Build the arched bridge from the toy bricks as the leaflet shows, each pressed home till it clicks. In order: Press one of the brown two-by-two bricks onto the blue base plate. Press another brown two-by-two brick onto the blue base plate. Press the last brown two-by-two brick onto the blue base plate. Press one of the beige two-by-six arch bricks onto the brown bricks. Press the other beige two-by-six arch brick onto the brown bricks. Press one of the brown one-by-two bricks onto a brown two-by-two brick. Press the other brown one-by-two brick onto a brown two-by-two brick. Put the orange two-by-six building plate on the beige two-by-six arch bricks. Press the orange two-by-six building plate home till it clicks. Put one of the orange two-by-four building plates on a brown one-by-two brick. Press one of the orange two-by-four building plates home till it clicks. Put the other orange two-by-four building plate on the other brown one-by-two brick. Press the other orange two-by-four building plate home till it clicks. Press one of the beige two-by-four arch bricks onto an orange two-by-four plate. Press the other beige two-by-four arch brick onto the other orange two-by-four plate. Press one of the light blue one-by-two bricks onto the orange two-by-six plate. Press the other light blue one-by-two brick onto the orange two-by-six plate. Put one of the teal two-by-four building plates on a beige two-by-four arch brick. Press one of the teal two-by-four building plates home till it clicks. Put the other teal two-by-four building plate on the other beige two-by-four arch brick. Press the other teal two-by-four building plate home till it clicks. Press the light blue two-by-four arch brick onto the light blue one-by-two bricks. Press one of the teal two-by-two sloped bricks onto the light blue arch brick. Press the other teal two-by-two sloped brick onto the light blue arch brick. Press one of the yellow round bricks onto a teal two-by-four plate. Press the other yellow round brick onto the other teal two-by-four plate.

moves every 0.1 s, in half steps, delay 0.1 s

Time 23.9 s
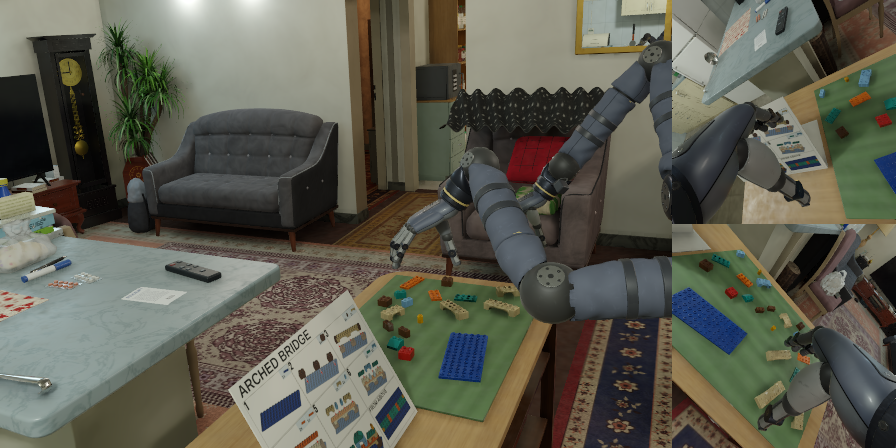C516 R609634639500600500402500520096t515488623i521606624m504606625r487607622l472604602e682526624 L538611557500600500598500480096t515512623i521394624m504394625r487393622l472396602e577600481

hold
L502502486500496500500e498500486
L507506463500492500500e493498461
L512510433500486500500e487482426
L516512403500478500500e488468402
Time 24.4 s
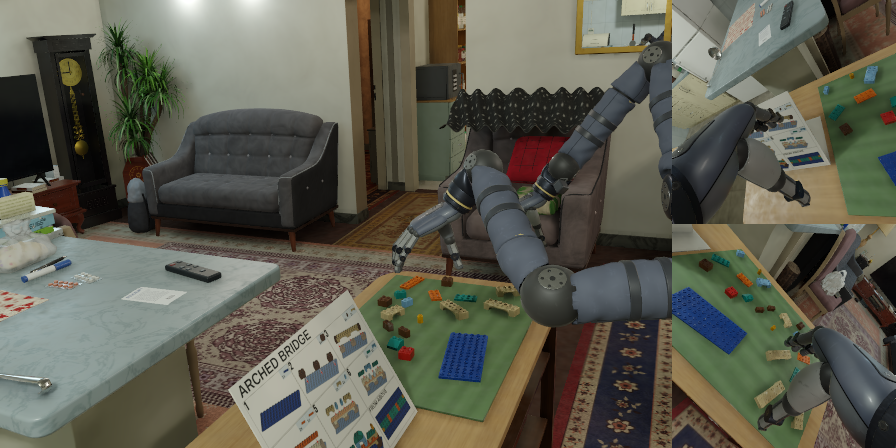C516 R609635640500600500402500520096t515488623i521606624m504606625r487607622l472604602e682526624 L540612551500600500599500484096t515512623i521394624m504394625r487393622l472396602e576599477

L516512381500474500500e494454378
L521514372500472498500e508446370
L521518372500470498500e519442377
Re500500500 L520518380500472498500e525458390
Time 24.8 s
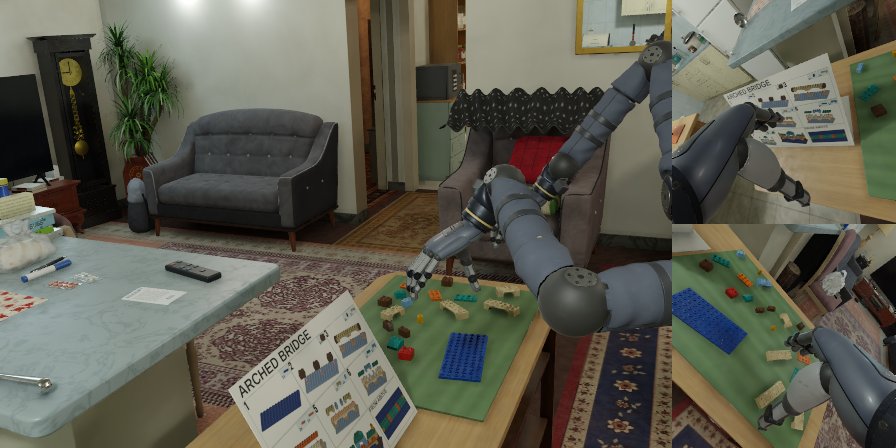C516 R609635639500600500402500520096t515488623i521606624m504606625r487607622l472604602e682526624 L544616526499600500600501504096t515512623i521394624m504394625r487393622l472396602e575591452

L517518395498476498500e527474413
L514516419498482498500e524486434
L511518445498486498500e517498456
Re500500496 L504516466500492500500
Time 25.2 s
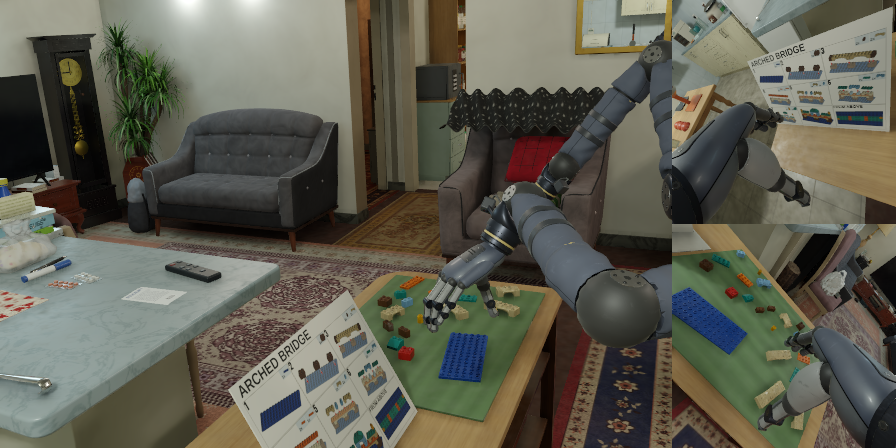C516 R609635639500600500402500520096t515488623i521606624m504606625r487607622l472604602e682526624 L547620505500600500598500521096t515512623i521394624m504394625r487393622l472396602e580584432

L502512482500496500500
L501504492
hold
hold
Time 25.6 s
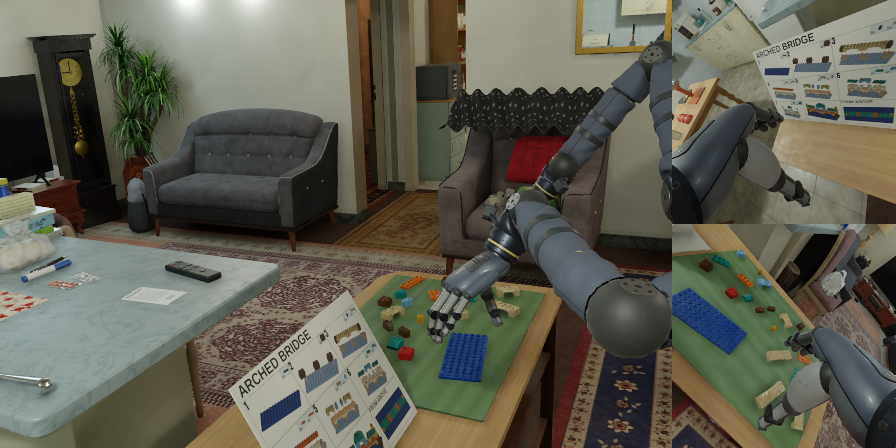C516 R609634639500600500402500520096t515488623i521606624m504606625r487607622l472604602e682526624 L547622501500600500597500523096t515512623i521394624m504394625r487393622l472396602e582585428

hold
hold
hold
hold
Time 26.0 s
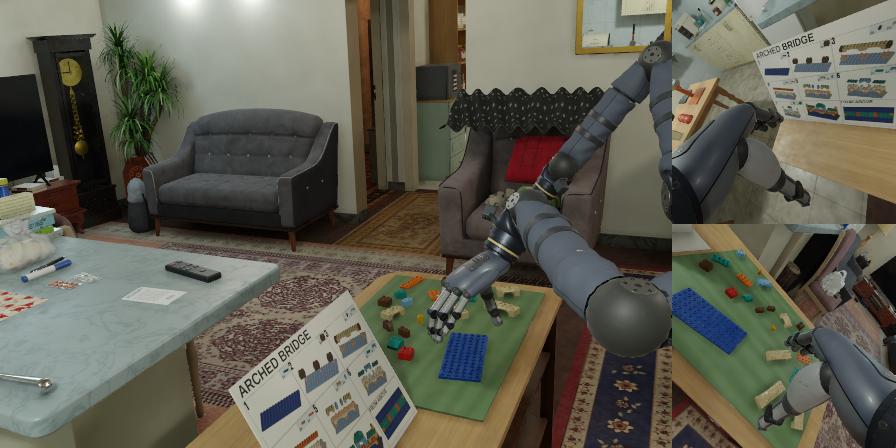C516 R609635639500600500402500520096t515488623i521606624m504606625r487607622l472604602e682526624 L547622501500600500597500523096t515512623i521394624m504394625r487393622l472396602e582585428

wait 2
Re491494495
R502498502
R503486510504504502500e568538538
R500478502502502500500e635598583
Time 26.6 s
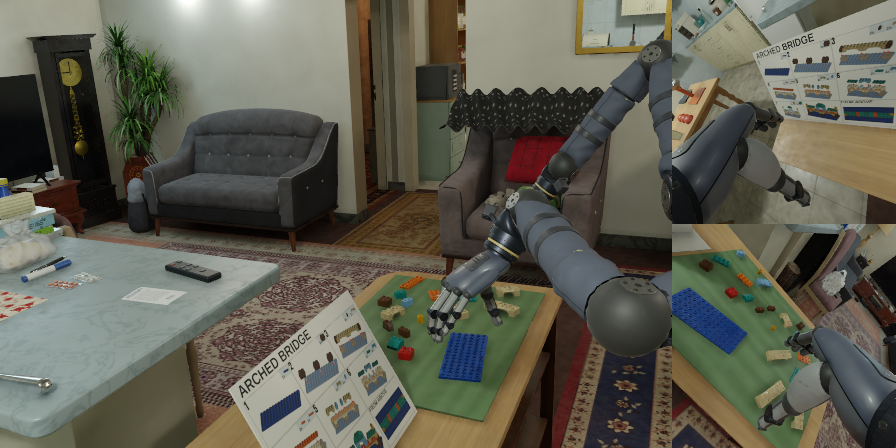C516 R609634640500600500402500520096t515488623i521606624m504606625r487607622l472604602e681525623 L547622501500600500597500523096t515512623i521394624m504394625r487393622l472396602e582585428

R503474492496496498500e605592565
R500470496e552544522
R497454496 L496502498
R495434493
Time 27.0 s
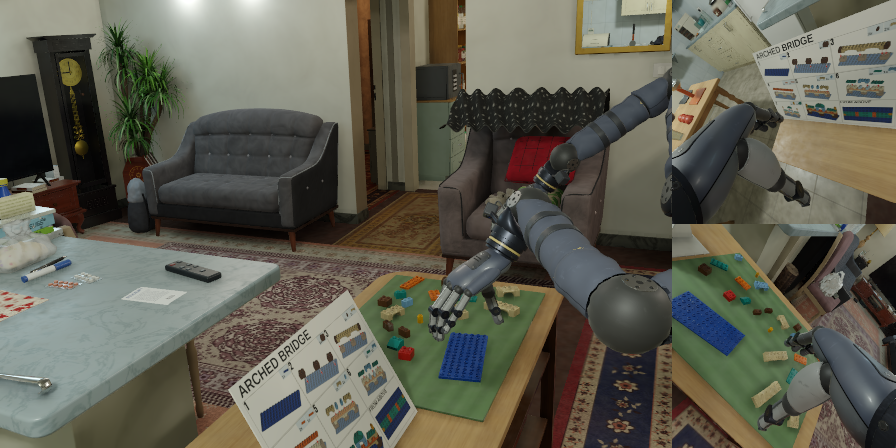C516 R609629640500600500402500520096t515488623i521606624m504606625r487607622l472604602e702540634 L548621502500600500597500523096t515512623i521394624m504394625r487393622l472396602e582585428

R500422498
R504426502
R504454502
hold
